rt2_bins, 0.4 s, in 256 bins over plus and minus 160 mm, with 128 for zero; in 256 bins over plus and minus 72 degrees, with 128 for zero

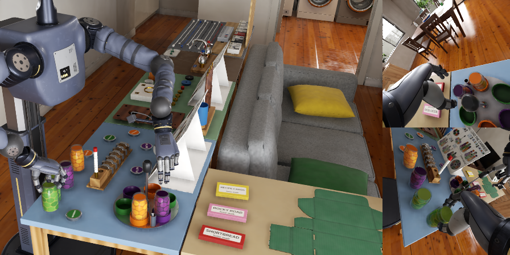R 228 -292 122, 0 0 -100, 58 82 0, 44, tips 15 17 124, 23 76 125, 6 76 125, -10 41 57, -22 41 52. L 568 -139 186, 3 -1 -100, -57 82 -3, 68, tips 15 -5 125, 24 -88 125, 6 -88 126, -10 -40 65, -22 -40 57. Base. Camera 1057 -1274 1034, -29 83 -48, 93 36 7

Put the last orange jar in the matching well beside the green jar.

0 197 138 175 128 128 131 178 128 128 128 128 128 128 128 128 128 128 128 128 128 128 128 83 142 171 128 129 104 75 128 128 128 128 128 128 128 128 128 128 128 129 128 128 128 128 128 128
